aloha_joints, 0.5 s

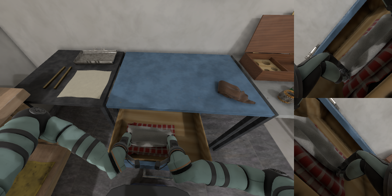R joints 34 39 -70 128 22 -112 121, 375 -97 697, 17 0 -99, 98 -4 17, 3, tips 12 29 105, 17 43 106, 3 45 106. L joints 71 44 -107 128 35 -110 154, 383 105 696, 17 0 -99, -98 4 -17, 3, tips 11 -28 105, 15 -43 106, 4 -43 106. Torso joints 175. Base. Head 2 38. Camera 189 3 1286, 64 3 -77, 3 -100 -1
[1.235, 0.760, -1.860, 2.239, 0.618, -1.921, 2.685, 0.04, 0.011, -0.028, 0.105, 0.015, -0.043, 0.106, 0.004, -0.043, 0.106, 0.592, 0.675, -1.222, 2.230, 0.377, -1.958, 2.116, 0.03, 0.012, 0.029, 0.105, 0.017, 0.043, 0.106, 0.003, 0.045, 0.106, 0.175, 0.000, 0.000, 0.000, 0.036, 0.663]

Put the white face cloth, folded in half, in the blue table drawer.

[1.235, 0.761, -1.860, 2.239, 0.617, -1.922, 2.686, 0.42, 0.013, -0.014, 0.104, 0.018, -0.063, 0.106, 0.003, -0.061, 0.105, 0.592, 0.675, -1.222, 2.230, 0.377, -1.958, 2.116, 0.42, 0.012, 0.015, 0.104, 0.017, 0.064, 0.105, 0.003, 0.062, 0.105, 0.175, 0.000, 0.000, 0.000, 0.035, 0.661]
